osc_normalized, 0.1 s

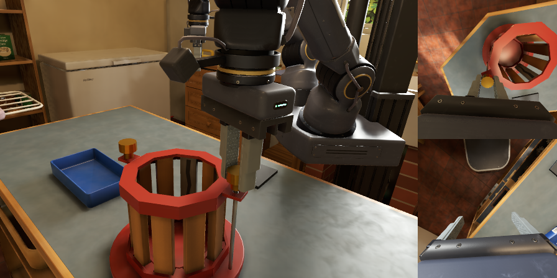R 444 -37 1022, 0 0 -100, 0 100 0, 110. L 363 630 993, 0 0 -100, 55 -84 0, 26. Base. Camera 402 954 1180, 0 -92 -40, -100 -1 3

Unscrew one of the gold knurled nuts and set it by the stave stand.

[0.000, 0.000, 0.000, 0.000, 0.000, 0.000, -1.00, -0.005, -0.004, 0.071, 0.000, 0.000, 0.000, 0.71, 0.000, 0.000, 0.000]
